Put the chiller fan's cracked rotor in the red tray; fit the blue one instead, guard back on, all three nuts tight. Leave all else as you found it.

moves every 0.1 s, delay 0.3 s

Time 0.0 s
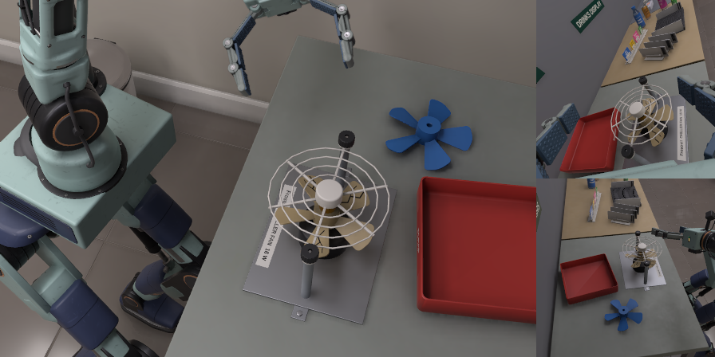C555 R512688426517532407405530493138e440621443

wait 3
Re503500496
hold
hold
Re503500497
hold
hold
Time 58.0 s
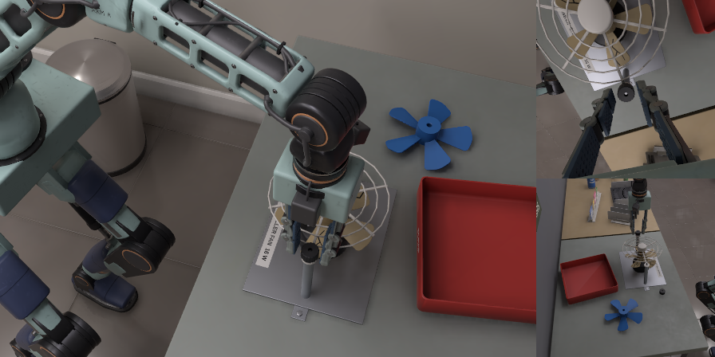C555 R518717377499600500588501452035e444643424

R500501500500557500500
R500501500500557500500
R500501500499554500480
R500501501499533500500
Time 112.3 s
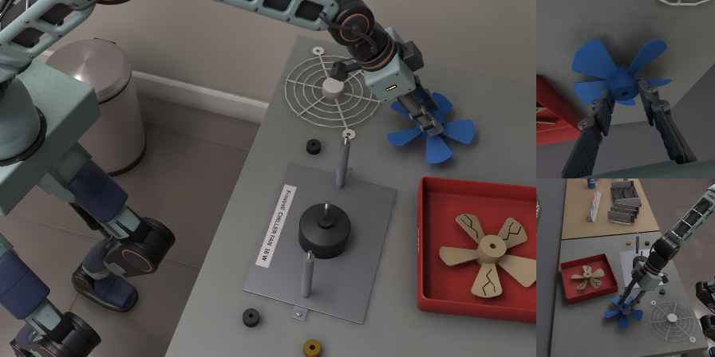C555 R572738454558581502498499600038e451646439

R480461478500506500500
R473472470500505500500
R469481465500505501500
R466488462500505501500
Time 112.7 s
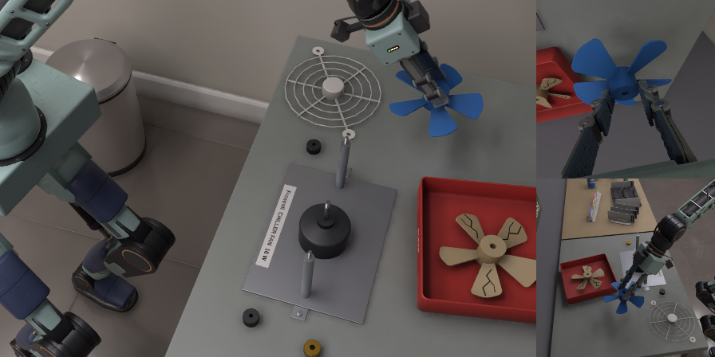C555 R569717452558582497506499600038e444639440

R465492462500505501500
R465493463500505501500
R466493463500505501500
R466493463500505500500
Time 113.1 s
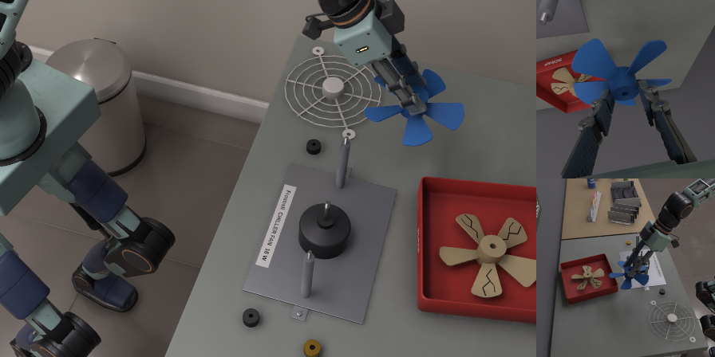C555 R556707437557582493514499599038e430630438

R465494462499505500500
R465499462499505501500
R467506464500506501500
R474517471500506500500
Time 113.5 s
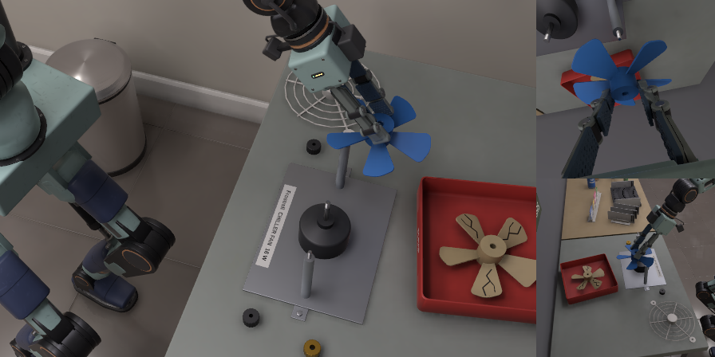C555 R541704420557582489521498598038e416624437

R481525480500505500500
R490525489500504500500
R496518496
R499509500
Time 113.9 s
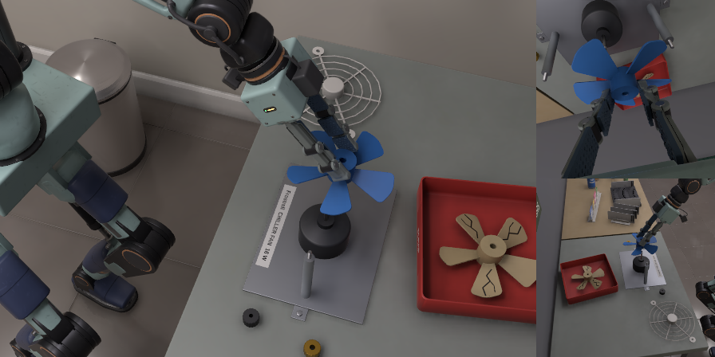C555 R527707405556581485529498596038e407622439

hold
R500500500500501500500
hold
hold
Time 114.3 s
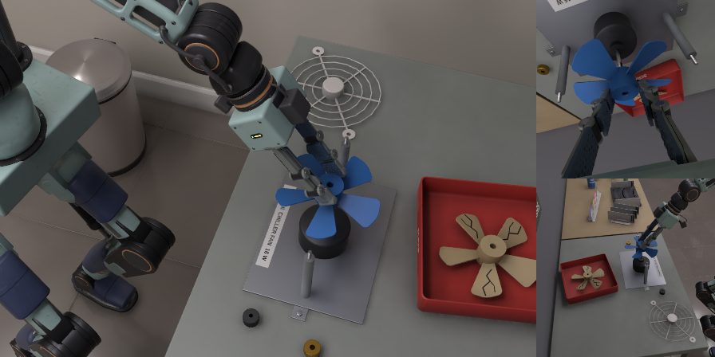C555 R524715402555581483532498595038e408622438

R500503500
R501506500
R501509499
R500509500
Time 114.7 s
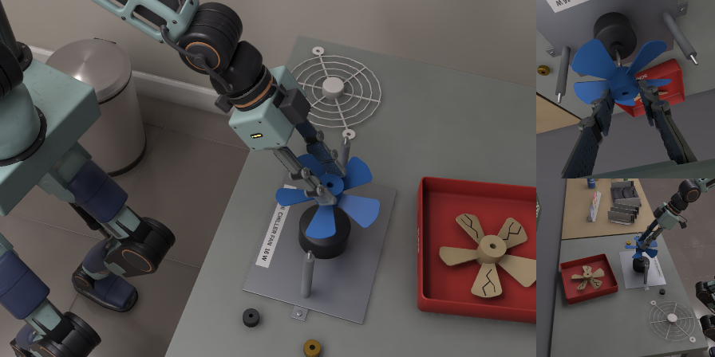C555 R524715402555581482533498594038e408622438

R499509500
R500508500
hold
hold
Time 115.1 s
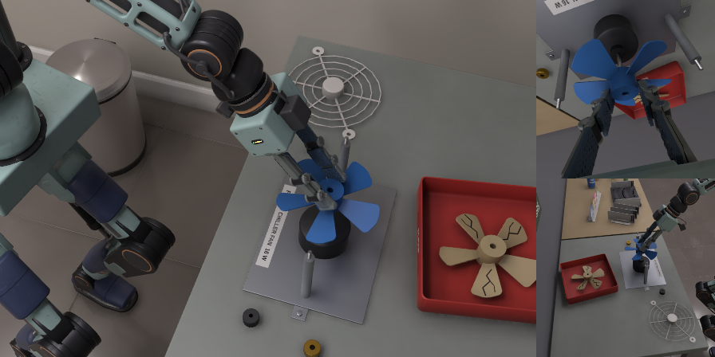C555 R524718402555581482533498594038e409623437

hold
R500500500
R500501500
R500507500
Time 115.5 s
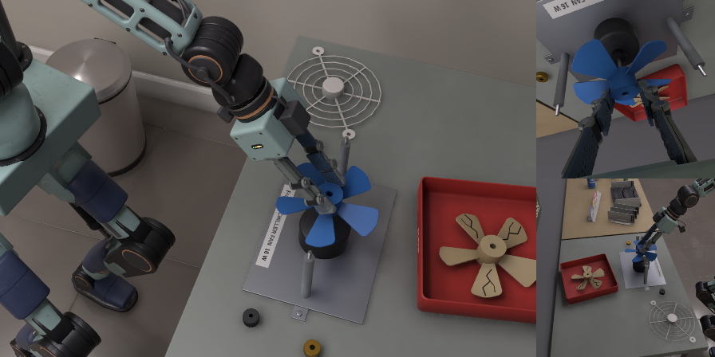C555 R524721402555581482533499594038e410623437

R500513500
R500518500
R500519500
R500516500
R500509500
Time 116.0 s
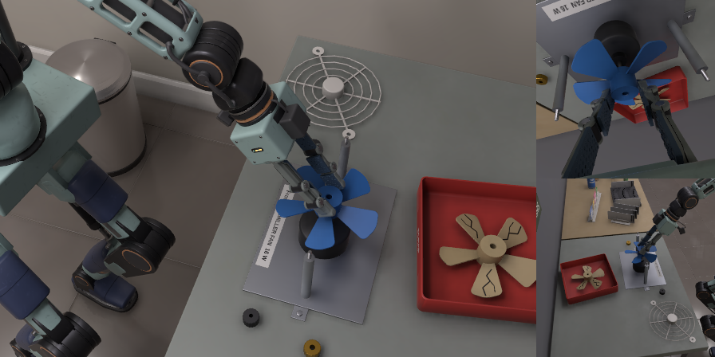C555 R524723402555581482533499594038e411623436

R500505500
hold
hold
R500502500500500500519
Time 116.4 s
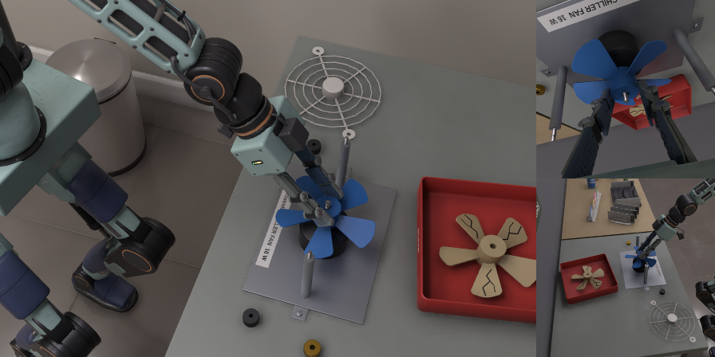C555 R524730402555581482533499594038e414624435

R500501500
hold
hold
hold
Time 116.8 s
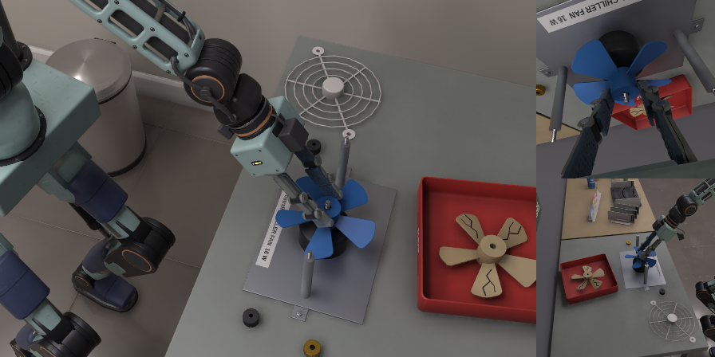C555 R524730402556581481533499594043e414624435

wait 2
R500493500
R500483499500499501488
R499471494500499505500
R499462488501498508500
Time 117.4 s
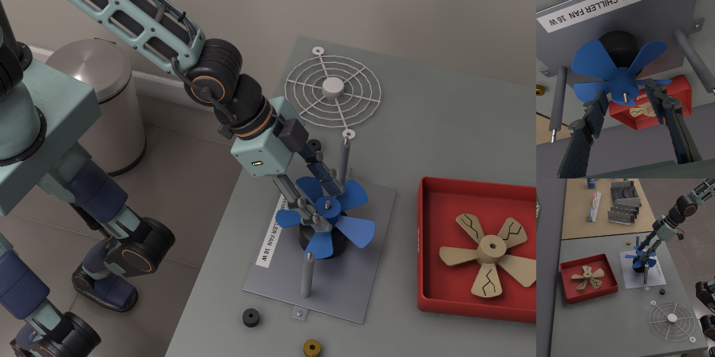C555 R524730402556581482533499594058e415624435

R498464475502497511500
R496471461502496513500
R496483451502496513500e517512469
R495492447502496511500
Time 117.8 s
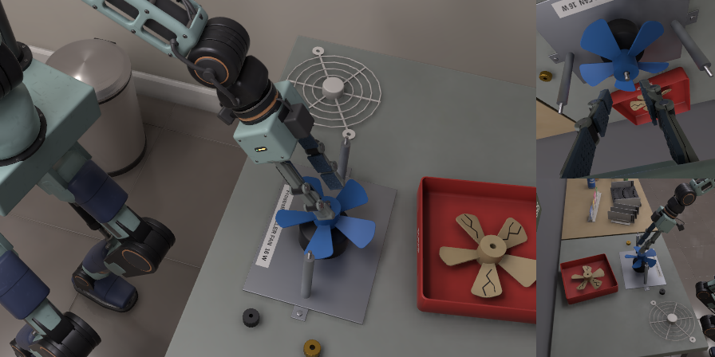C555 R524719400551585483531500595045e411623435

R495499444502496511500
R495504446502496511500
R496514451502496512500
R496525456502496512500
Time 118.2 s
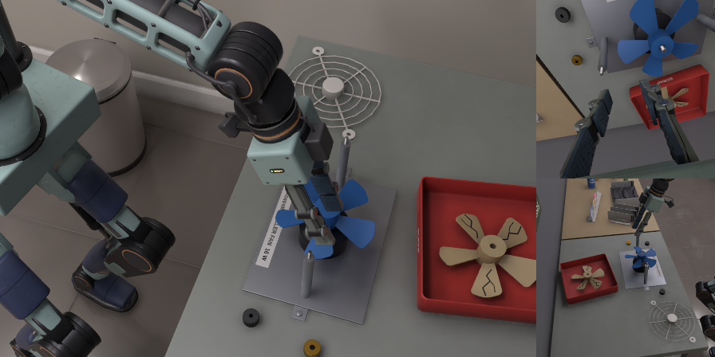C555 R522709381535593489525502597046e418628423

R497538469502496512500
R499547483502496511500
R500549494502496510500
R500547498502497509500
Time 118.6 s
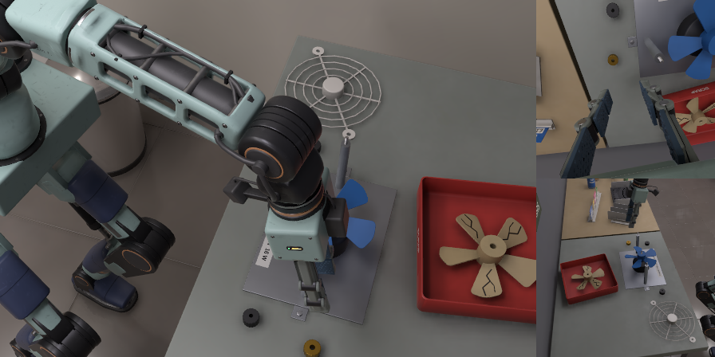C555 R520715359518598495518502598046e431642407

R500534500501498506500
R500521501501499503500
R499508500500499501500
R500503500
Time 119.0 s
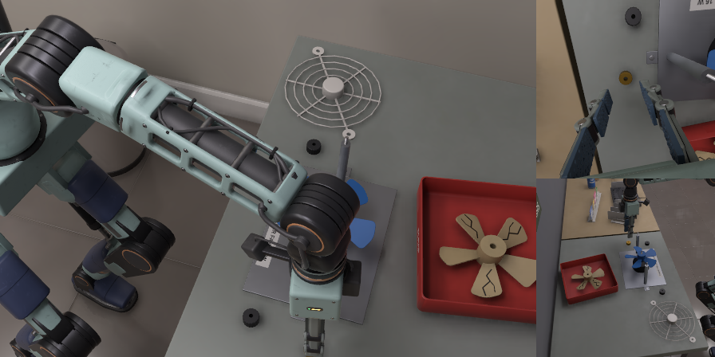C555 R520736354502600500512500599046e442657400

R500500500500500500500
R500500500
R500501500500500500494
R500504501
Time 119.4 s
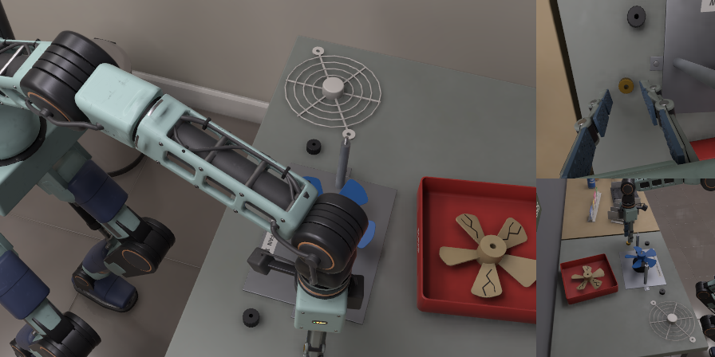C555 R519742354499600500510500600046e445660399

R500507501
R501512500
R501516500
R500515500
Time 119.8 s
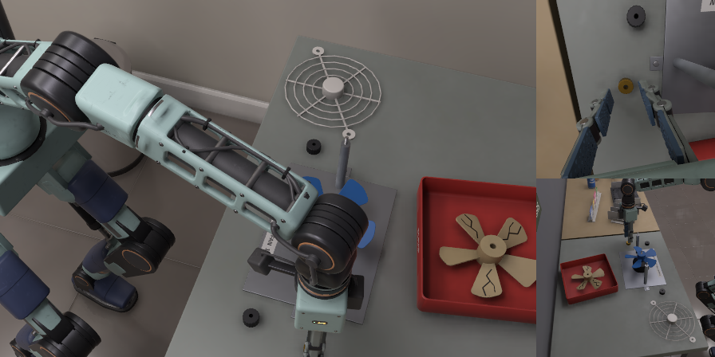C555 R519742354499600500510500600042e445660399

R500510500
hold
hold
R500500500
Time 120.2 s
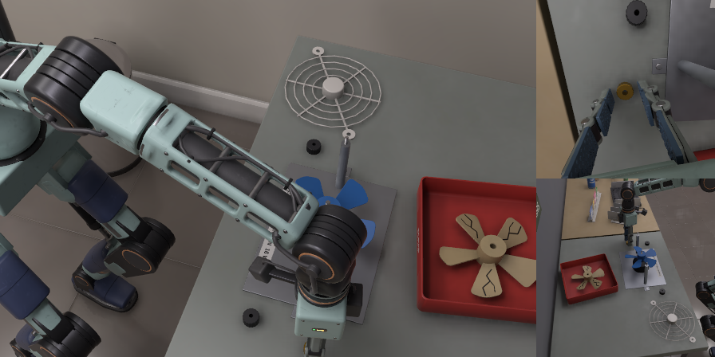C555 R519749355499600501510500600040e445661398

R500500500500500500475
hold
hold
hold
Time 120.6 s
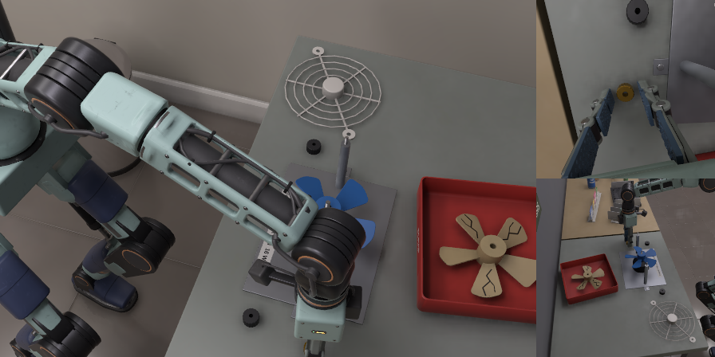C555 R520750355499600500510500600040e445662398

hold
hold
hold
hold
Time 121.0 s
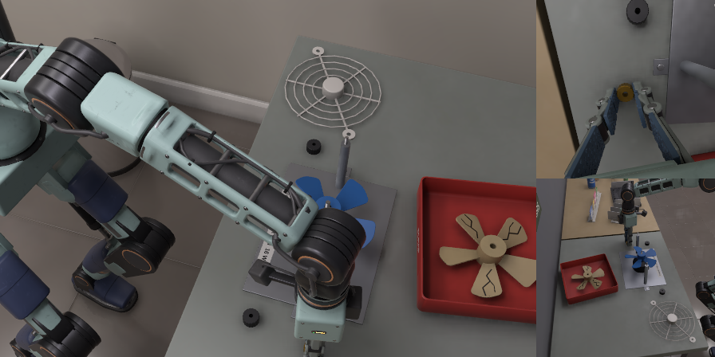C555 R520750355499600500510500599024e445662398

R500493500500499500500
R500484500500497500500
R500469500500489500500
R500457500500481500500
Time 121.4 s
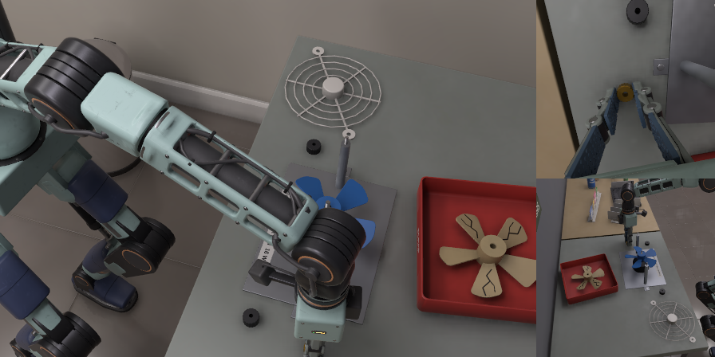C555 R519750355499600500510500600024e445662398

R499450501500477500500
R500448502500474500500
R501451510500471501500
R503456521501469501500
